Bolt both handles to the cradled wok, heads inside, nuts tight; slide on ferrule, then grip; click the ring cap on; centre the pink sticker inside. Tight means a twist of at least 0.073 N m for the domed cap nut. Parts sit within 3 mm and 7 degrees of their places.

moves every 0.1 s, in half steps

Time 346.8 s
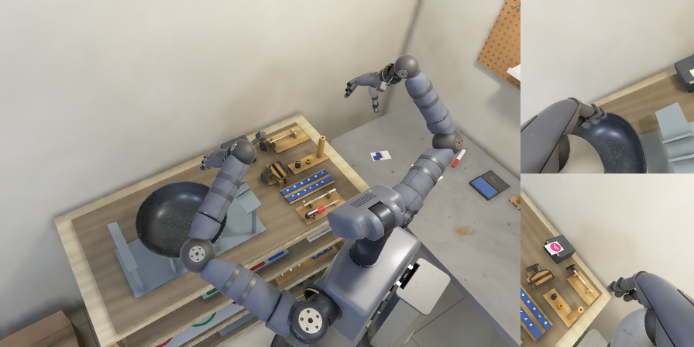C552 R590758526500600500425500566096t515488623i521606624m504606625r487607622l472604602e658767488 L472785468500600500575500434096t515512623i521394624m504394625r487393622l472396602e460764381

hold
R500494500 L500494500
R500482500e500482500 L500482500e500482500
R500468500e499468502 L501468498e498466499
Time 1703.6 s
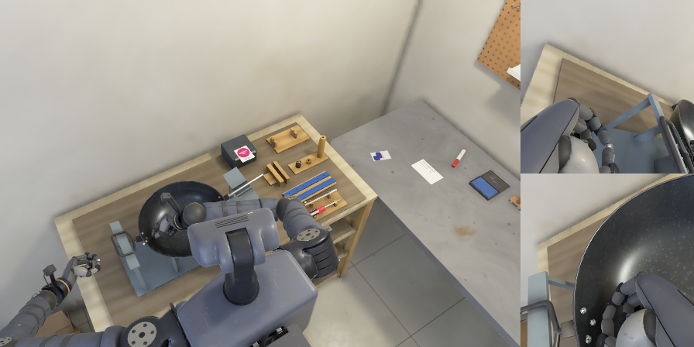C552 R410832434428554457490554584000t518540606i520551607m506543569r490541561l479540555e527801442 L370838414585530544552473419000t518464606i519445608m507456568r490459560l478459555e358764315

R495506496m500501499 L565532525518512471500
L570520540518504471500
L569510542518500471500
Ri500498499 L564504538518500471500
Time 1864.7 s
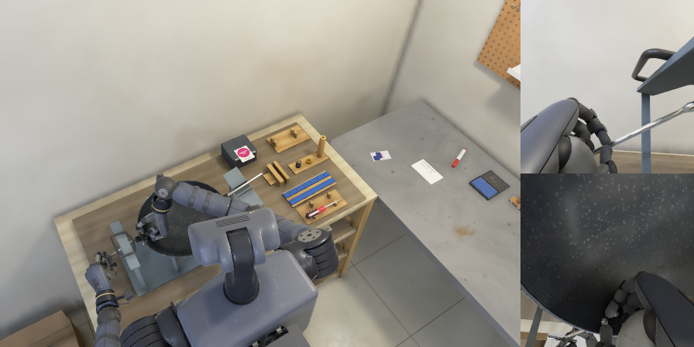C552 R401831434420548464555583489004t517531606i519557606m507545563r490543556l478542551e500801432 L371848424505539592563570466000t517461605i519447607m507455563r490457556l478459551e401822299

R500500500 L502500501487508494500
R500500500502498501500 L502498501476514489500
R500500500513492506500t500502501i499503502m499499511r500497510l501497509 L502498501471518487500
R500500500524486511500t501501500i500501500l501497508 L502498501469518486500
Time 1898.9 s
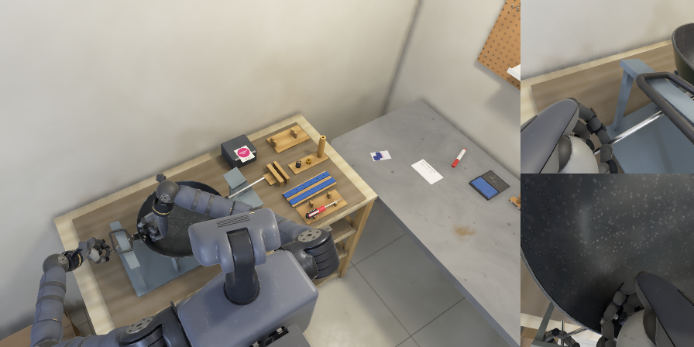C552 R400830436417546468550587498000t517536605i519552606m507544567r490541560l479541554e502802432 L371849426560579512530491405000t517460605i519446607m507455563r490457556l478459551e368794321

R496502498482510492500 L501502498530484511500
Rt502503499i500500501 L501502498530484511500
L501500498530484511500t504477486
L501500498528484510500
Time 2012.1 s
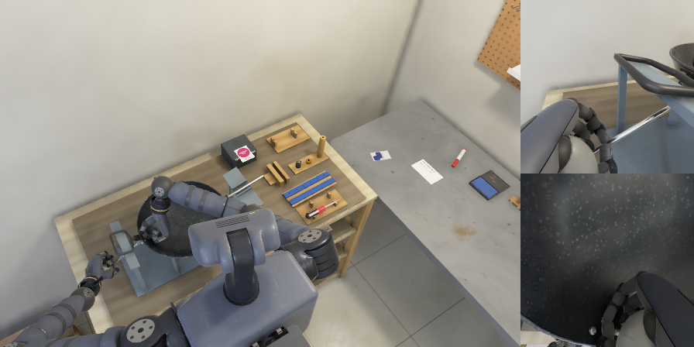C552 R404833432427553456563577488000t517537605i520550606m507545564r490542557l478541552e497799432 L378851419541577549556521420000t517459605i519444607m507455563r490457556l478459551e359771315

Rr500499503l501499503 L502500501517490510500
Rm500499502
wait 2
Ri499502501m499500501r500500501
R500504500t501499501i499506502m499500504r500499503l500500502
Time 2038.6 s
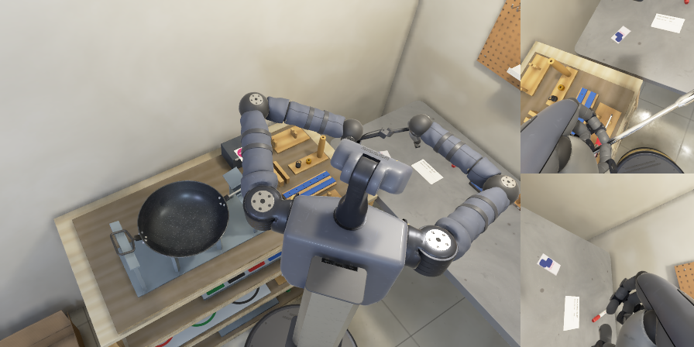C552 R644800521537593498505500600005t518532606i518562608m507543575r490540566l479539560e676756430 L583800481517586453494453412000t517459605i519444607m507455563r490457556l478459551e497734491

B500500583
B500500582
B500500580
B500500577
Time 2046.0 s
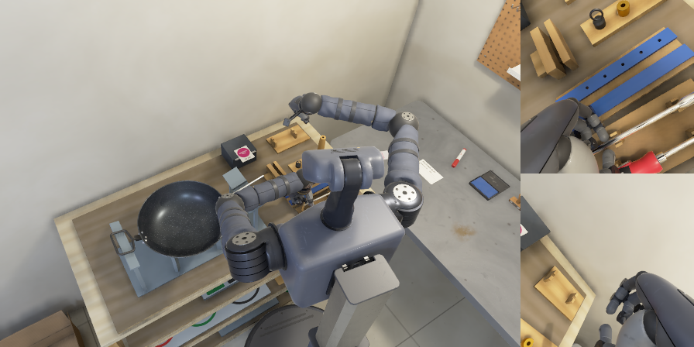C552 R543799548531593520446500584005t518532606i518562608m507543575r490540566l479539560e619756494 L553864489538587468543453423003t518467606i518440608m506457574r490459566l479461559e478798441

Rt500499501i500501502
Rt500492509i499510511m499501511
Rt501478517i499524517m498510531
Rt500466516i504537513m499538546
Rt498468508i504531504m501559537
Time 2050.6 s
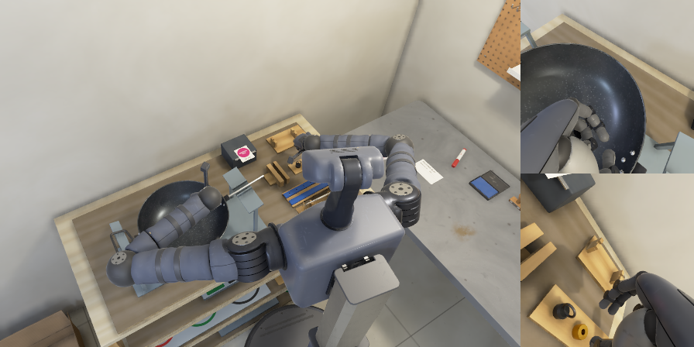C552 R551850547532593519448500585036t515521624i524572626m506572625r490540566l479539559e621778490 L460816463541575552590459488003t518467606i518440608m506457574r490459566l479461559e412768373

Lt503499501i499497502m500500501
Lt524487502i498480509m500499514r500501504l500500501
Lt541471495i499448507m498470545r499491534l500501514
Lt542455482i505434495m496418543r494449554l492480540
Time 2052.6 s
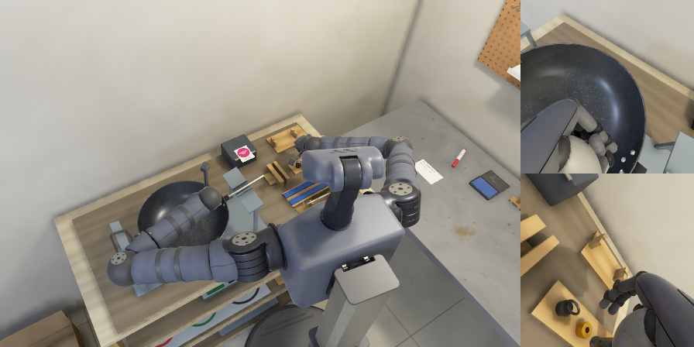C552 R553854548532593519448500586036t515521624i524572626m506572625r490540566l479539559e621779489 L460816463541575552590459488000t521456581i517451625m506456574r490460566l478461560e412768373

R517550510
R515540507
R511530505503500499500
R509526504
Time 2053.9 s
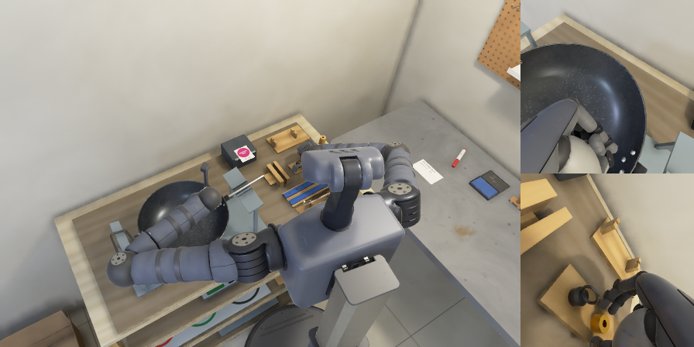C552 R557865550532593520448499585035t515521624i524572625m506572625r490540566l479539559e619784488 L460816463541575552590459488000t521456581i517452625m506456574r490460566l478461560e412768373

hold
Rm500495500
Rt500504500i500496500m500495500
Rt500504500m500495500
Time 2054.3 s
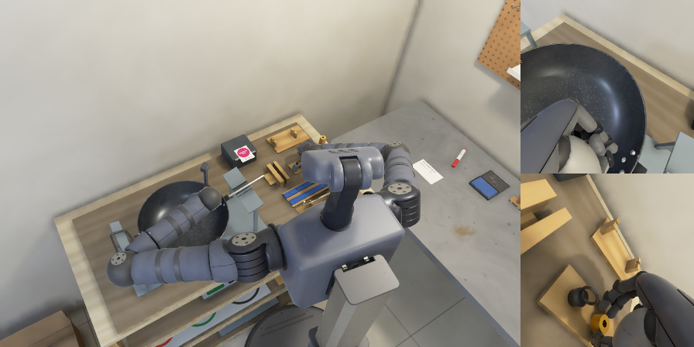C552 R557865550532593520448499585025t516527624i524570625m506565625r490540566l479539559e619784488 L460816463541575552590459488000t521456581i517452625m506456574r490460566l478461560e412768373

Ri500496500m500495500
Rt499504500i500495500m500495500
Rt499499500m500499500
Ri500494500m500501500
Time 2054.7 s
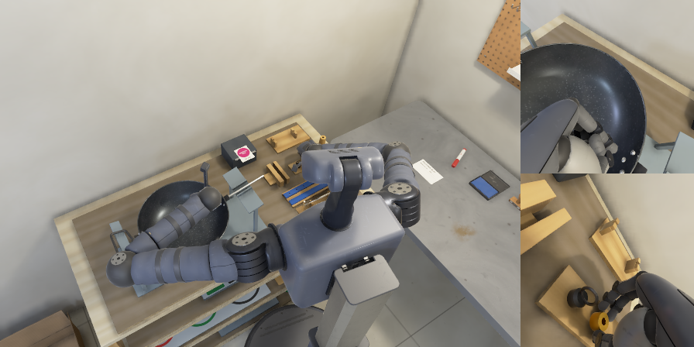C552 R557865550532593521448499585022t515529625i524569626m506562626r490540566l479539559e619784488 L460816463541575552590459488000t521456581i517452625m506456574r490460566l478461560e412768373

Ri500493500
hold
Ri500491499
Ri500489499
hold
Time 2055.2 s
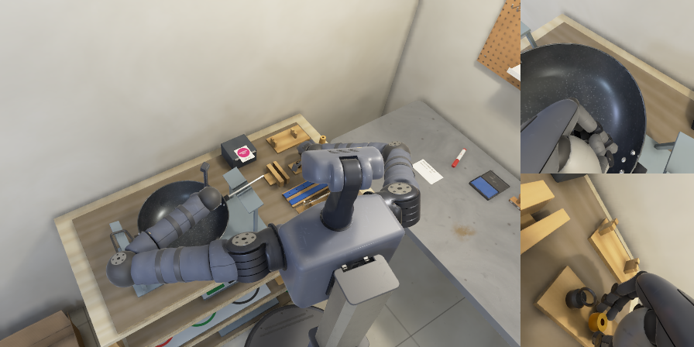C552 R556865551532593521448498585022t515528624i525566627m506564626r490540566l479539559e619784488 L460816463541575552590459488000t521456581i517452625m506456574r490460566l478461560e412768373

Ri499488498
Ri499488498
Rt500501500i499491498m500499499
Rt501508498i499492497m500496498
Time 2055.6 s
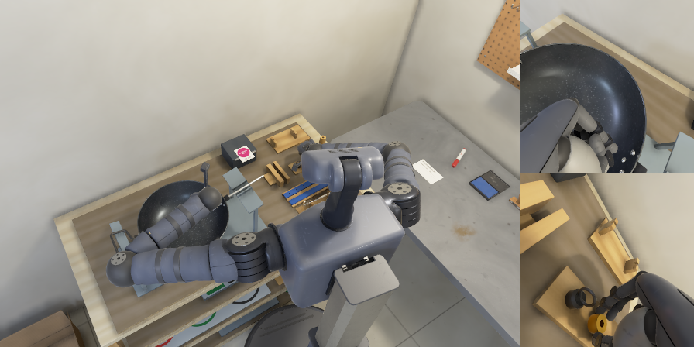C552 R557865551532593521448498585020t514527625i525561627m506563625r490540566l479539559e619784488 L460816463541575552590459488000t521456581i517452625m506456574r490460566l478461560e412768373

Rt502515496i498489496m500493497r500500497l500500498
Rt502519494i497487495m500492497l501500497
Rt503517495r500500497
Ri497486495r500500497l501501497
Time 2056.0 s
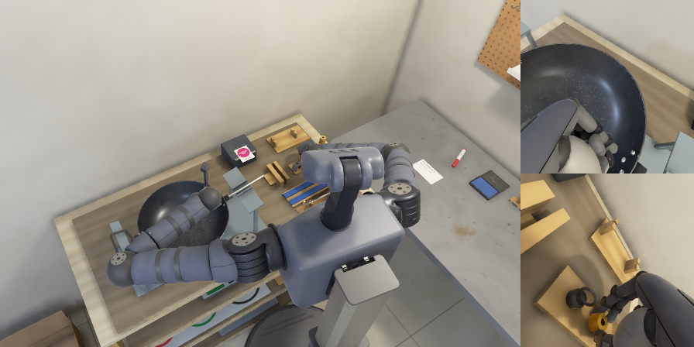C552 R557865551532593521448499585015t514530624i524562627m506559624r490540563l479539557e619784488 L460816463541575552590459488000t521456581i517452625m506456574r490460566l478461560e412768373

Rr500500497
Rr500500497l500500498
Rr500500497l500500498
R503506497
R503502499
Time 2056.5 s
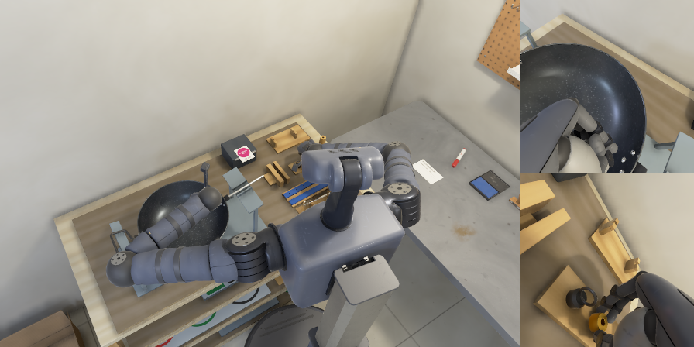C552 R557865551532593520448499585015t514530624i524562627m506559624r490540559l479540553e619784488 L460816463541575552590459488000t521456581i517452625m506456574r490460566l478461560e412768373

R503498499r500501498l500501498
R503496499
R500490500t503513496i498487496m499497499
R498486499t503511498i498489497m499498500r499501499l500501499
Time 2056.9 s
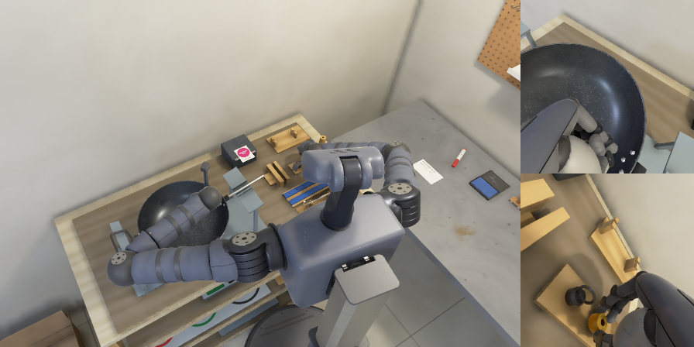C552 R557864550532593520448500585015t514530624i525561627m506559624r491541557l479541551e620783488 L460816463541575552590459488000t521456581i517452625m506456574r490460566l478461560e412768373

R500488500
Rt503511497r499502499
R500498500
hold
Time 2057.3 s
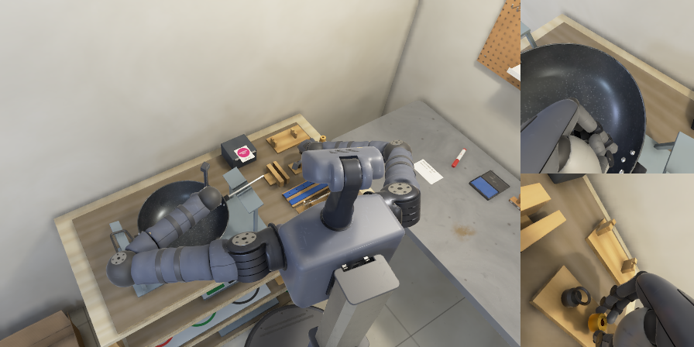C552 R557862550532593520448500585015t514530624i525561627m506559624r490542556l478541551e620783488 L460816463541575552590459488000t521456581i517452625m506456574r490460566l478461560e412768373

hold
R500486500 L502506501
R498470499 L504512502
R496452494500498504500 L504518502
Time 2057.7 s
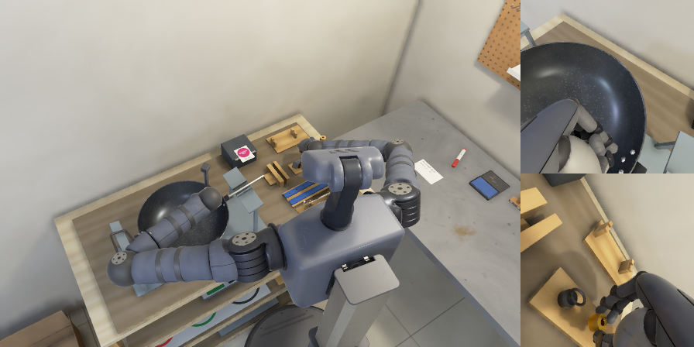C552 R557859550532593520448500585015t514530624i525561627m506559624r490543556l478541551e621781488 L460817463541575552590459488000t521456581i517452625m506456574r490460566l478461560e413769374

R493442486501494512500 L505522502
R481440465504488526500 L507524503
R470442445503480541500t503512497i498488496m500498499e570482477 L506524505
R464446433502476549500e574488467 L505520504
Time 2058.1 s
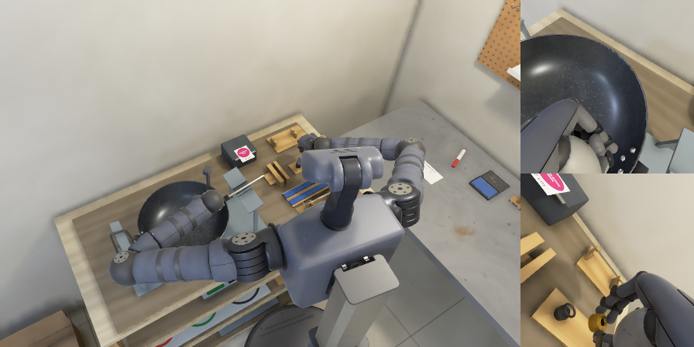C552 R552847543513596524442488580015t514530624i525561627m506558624r490543556l478541551e632777486 L461822464541575552590459488000t521456581i517452625m506456574r490460566l478461560e413772375

R462448433500476553500t503514496i497487496m500497498e567498462 L502514501
R461450432498476554500t503516495m500496498e559504461
R461450432496474553500t503517495i497486495 L500502500
R460450434494474552500
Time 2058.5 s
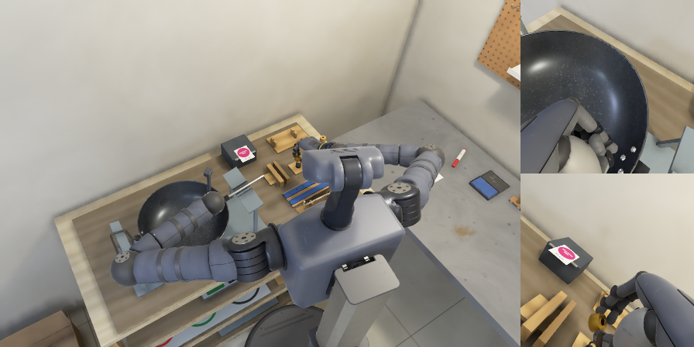C552 R542835528470593521437464569014t514530624i525561627m506557623r490543556l478541551e645778478 L461824465541575552590459488000t521456581i517452625m506456574r490460566l478461560e413773376

R459452435491476553500
R459452435490476552500
R459454435486474551500
R458454437483474552500m500499500
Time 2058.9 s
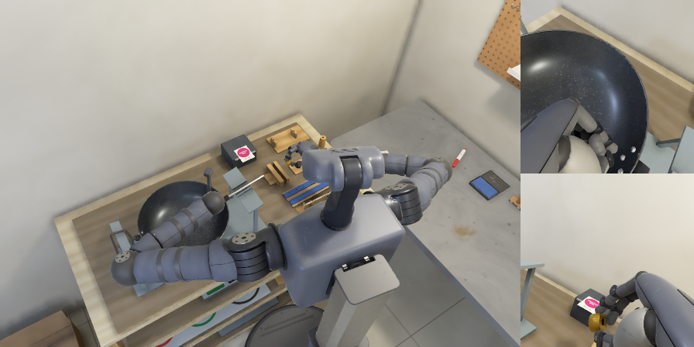C552 R531824513435576506443446561013t514531624i525561627m506556623r490543556l478541551e650785470 L462824465541575552590459488000t521456581i517452625m506456574r490460566l478461560e413773376

R456456441482476549500
R467464452485480539500
R476474465490486528500t505513496m501500500
R487486481495494515500t505510498i497488496m501501501
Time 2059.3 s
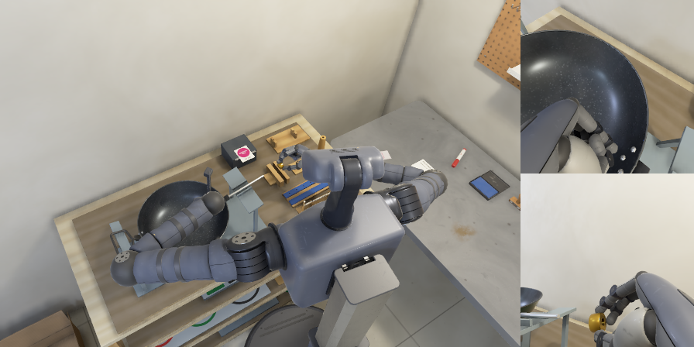C552 R523815502416553487451437560013t513531624i525561627m506556623r490543556l478541551e648795465 L461824465541575552590459488000t521456581i517452625m506456574r490460566l478461560e413773376

R495496496498498505500
R500500500t504511497
Rm500501500
hold
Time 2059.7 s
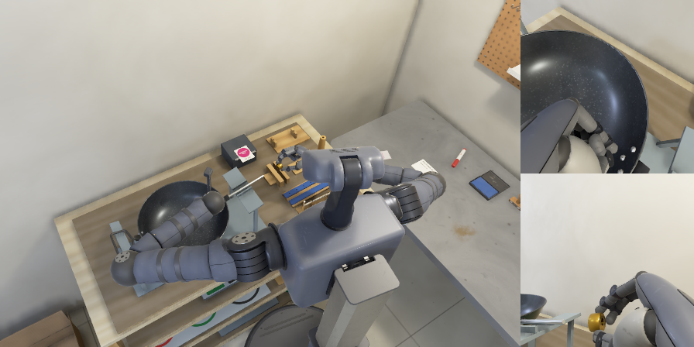C552 R523814501415551486452436560014t515530624i525561627m506557623r490543556l478541551e648796465 L462824465541575552590459488000t521456581i517452625m506456574r490460566l478461560e413773376

hold
R500502500
hold
R498502499
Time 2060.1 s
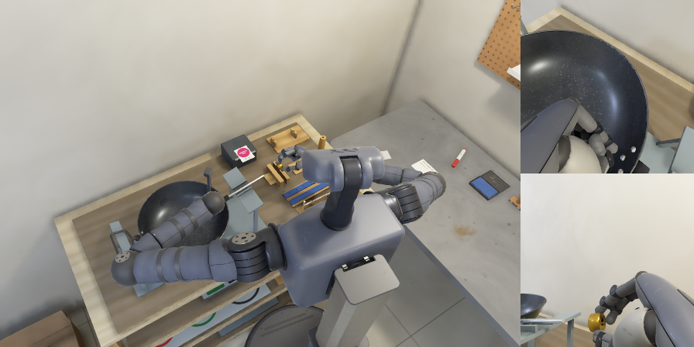C552 R523815501415551486452436560014t515530624i525561627m506557623r490543556l478541551e648796464 L462824465541575552590459488000t521456581i517452625m506456574r490460566l478461560e413773376

hold
hold
hold
R497500497494504495500
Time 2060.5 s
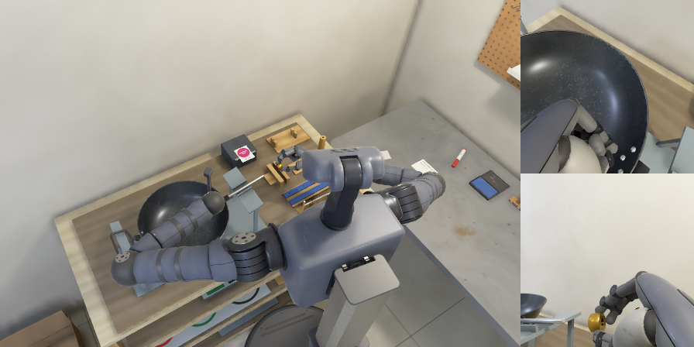C552 R522815501415551486452437561014t515530624i525561627m506557623r490543556l478541551e647796464 L462824465541575552590459488000t521456581i517452625m506456574r490460566l478461560e413773376

R494500495483510488500
R488500492475516482500
R484500493468520479500
R483502490465522475500
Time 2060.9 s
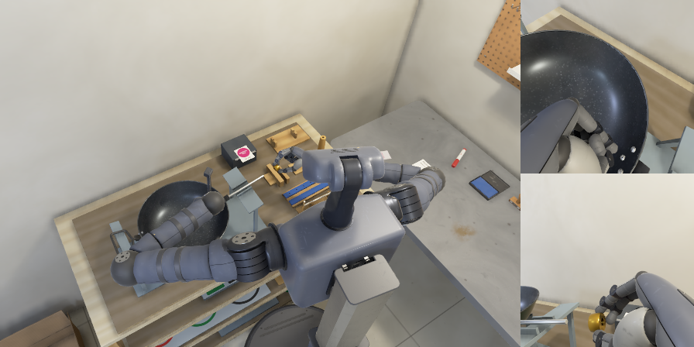C552 R520815500421559485453458578014t515530624i525561627m506557623r490543556l478541551e647793467 L462824465541575552590459488000t521456581i517452625m506456574r490460566l478461560e413773376

R483502490465524475500t504513496i496486495
R483502490465524475500t504515496i496485495e472488533
R484502491467522476500t505517495i496484494m500499500
R488500492472516479500
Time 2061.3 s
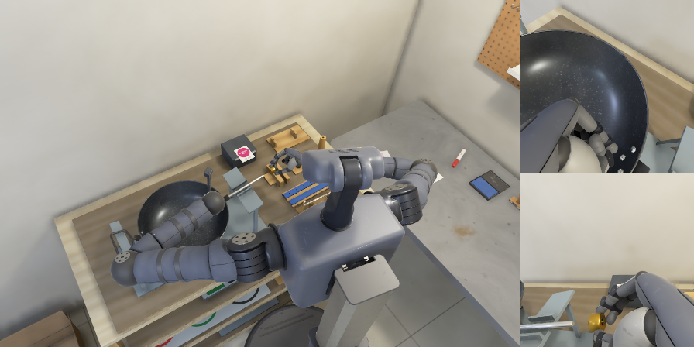C552 R517816497430568481463487592014t515530624i524561627m506557623r490543556l478541551e641791474 L462824465541575552590459488000t521456581i517452625m506456574r490460566l478461560e413773376

R492502494481512485500t504514496i497486495m500500501
R495500496491506491500t504512497m500501501
R501500498497502497500t504511497i498487496
hold
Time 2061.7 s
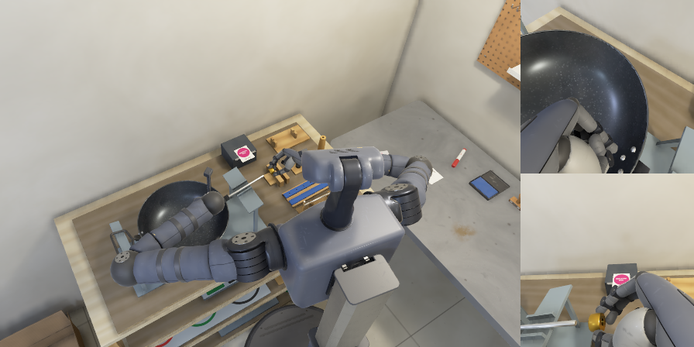C552 R516817497433571479466495594014t515530624i525562627m506557624r490543556l478541551e637790477 L461824465541575552590459488000t521456581i517452625m506456574r490460566l478461560e413773376

R500500500t503512497
L502500501
R493500497 L507504503
R486500492 L514508508
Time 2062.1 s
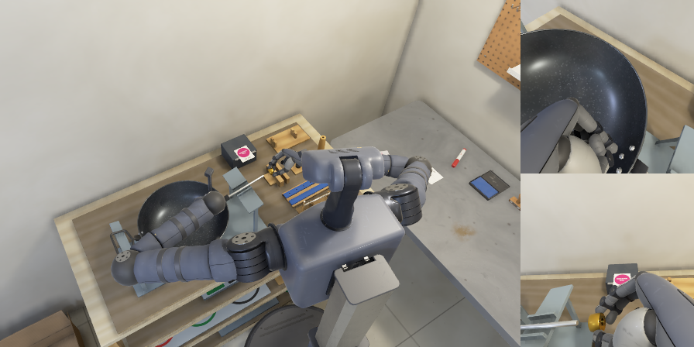C552 R515817496433571479466495594014t515530624i525561627m506558624r490543556l478541551e637790477 L463824465541575552590459488000t521456581i517452625m506456574r490460566l478461560e414773376

R485502489 L517512510
R487502490501498498500 L517512510
R490502493 L515508507
R494502495 L509504504
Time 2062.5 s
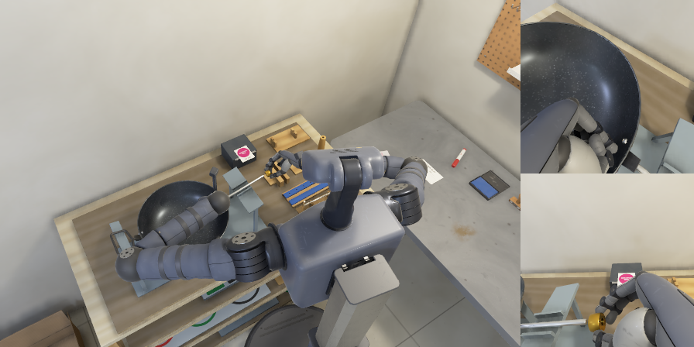C552 R512817494433572479465495594014t515530624i525561627m506558624r490543556l478541551e634792478 L466827467541575552590459488000t521456581i517452625m506456574r490460566l478461560e415777381

R494502495 L505504502
R494500495 L505504502
R496500498
hold
hold
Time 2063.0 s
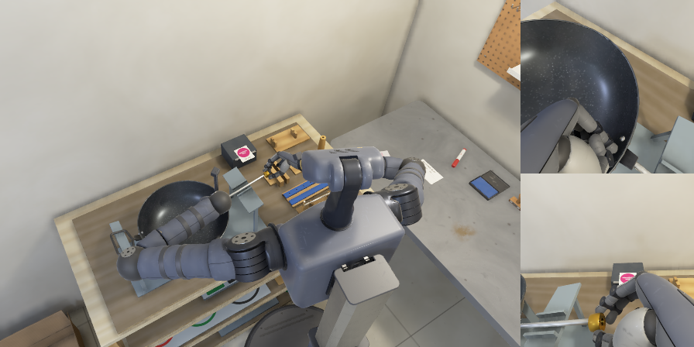C552 R511817494433572479465495594014t515530624i525561627m506558624r490543556l478541551e633793478 L467827468541575552590459488000t521456581i517452625m506456574r490460566l478461560e415778382

hold
hold
R500498500
R500496500497502501500 L502500501
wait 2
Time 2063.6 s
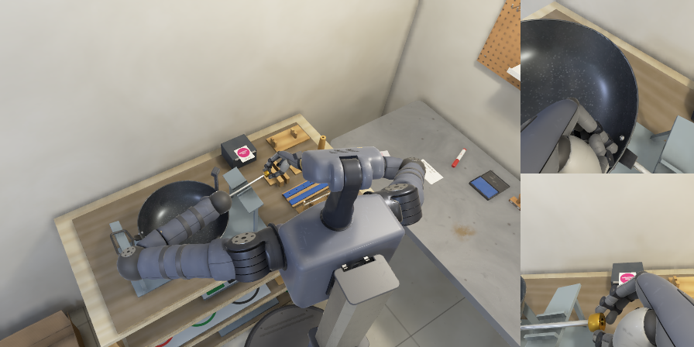C552 R511817494433571479466496594014t515530624i525561627m506558624r490543556l478541551e633793478 L467827468541575552590459488000t521456581i517452625m506456574r490460566l478461560e415778382

R498500499
R497500501
hold
R501502498
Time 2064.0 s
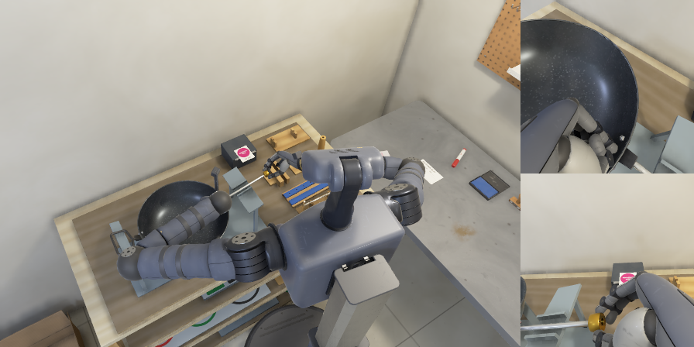C552 R511817494433571479466496594014t515530624i525561627m506558624r490543556l478541551e632793478 L467827468541575552590459488000t521456581i517452625m506456574r490460566l478461560e415778382

hold
R499500497
hold
R498498499
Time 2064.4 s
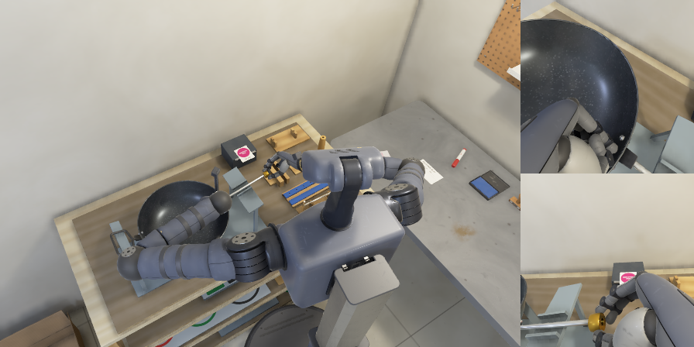C552 R511817493433571479466496594014t515530624i525561627m506558624r490543556l478541551e632793478 L467827468541575552590459488000t521456581i517452625m506456574r490460566l478461560e415778382

R497498501
R497500501
R498502499
hold
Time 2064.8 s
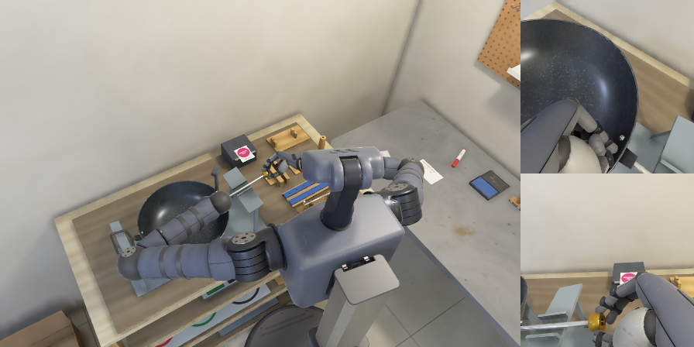C552 R510817493433571479466496594014t515530624i525561627m506558624r490543556l478541551e632794478 L467827468541575552590459488000t521456581i517452625m506456574r490460566l478461560e415778382

R501500498
R499500497
hold
hold
hold
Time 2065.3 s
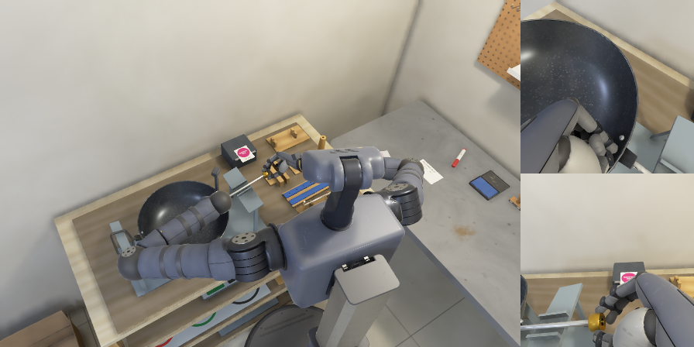C552 R510817493433571479466496594014t515530624i525561627m506558624r490543556l478541551e632794478 L467827468541575552590459488000t521456581i517452625m506456574r490460566l478461560e415778382

hold
R496500498
R493500497
R490502493t504512496i496486495m500499499
R486504492t505514496m500498499
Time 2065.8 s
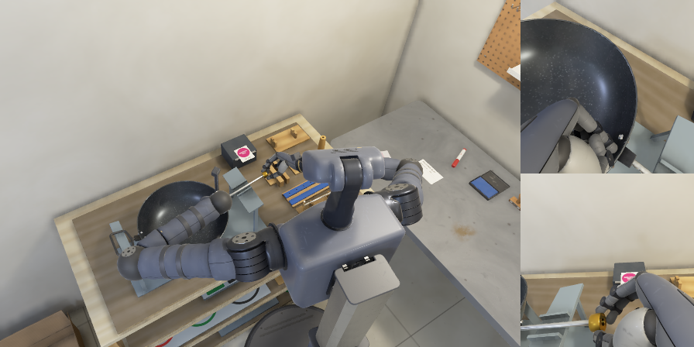C552 R510817493433571479466496594014t514530624i524561627m506557623r490543556l478541551e631794478 L467827468541575552590459488000t521456581i517451625m506456574r490460566l478461560e415778382

R484504493500498500500t505516496i497485495m500498499
R483504494t505517495
R481504494 Li500502499
R479506493498496499500 Li500503499
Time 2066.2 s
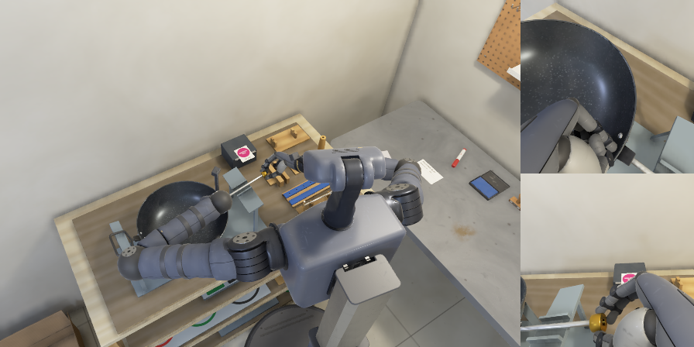C552 R508818494433572479466496594014t514530624i525560627m506558623r490543556l478541551e629795478 L467827468541575552591459488000t521456581i517449625m506456574r490460566l478461560e415778382

R475506491 Li500504499
R474502490499494502500 L500504500
R481500498 Li500504499
R483500494499496502500
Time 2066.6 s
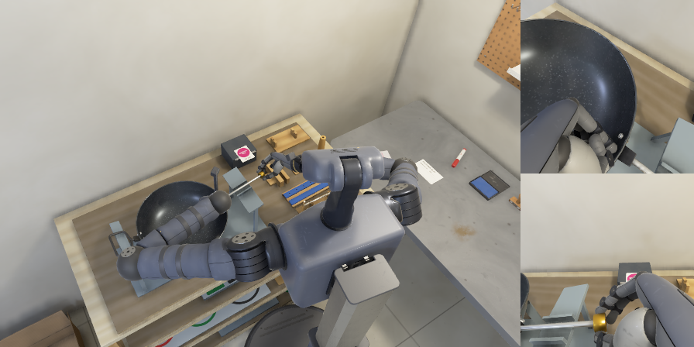C552 R505819494434572477464496593014t513530624i525560627m506558623r490543556l478541551e627795479 L466827468541575552591459488000t521456581i517450625m506456574r490460566l478461560e415778382

R479500488
R474500484 L504502500
R473500481t508517495i496486495 Li501506498
R472500479t504516495i497488495m500496499e480504504
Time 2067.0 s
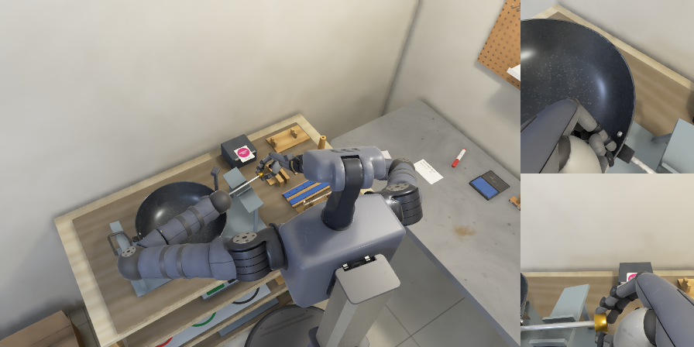C552 R504819494434572478464496593014t512530624i524560627m506558623r490543556l478541551e625796479 L466827468540575552591460489000t521456581i516447626m506456574r490460566l478461560e415777381

hold
hold
Li501509497
Li501510497
